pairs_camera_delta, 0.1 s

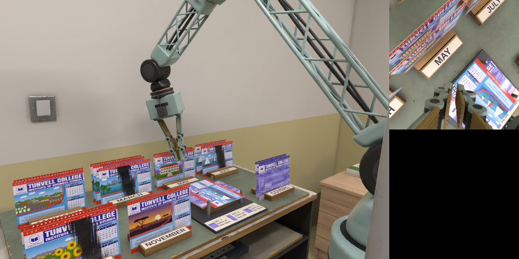R -60 99 1113, 25 95 20, 94 -19 -29, 8. Camera 498, 2 -98 -20

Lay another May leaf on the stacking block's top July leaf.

position x=-10 y=-11 z=+21 rotation rx=+0.4 ry=+8.3 rz=+4.5 grip=+1
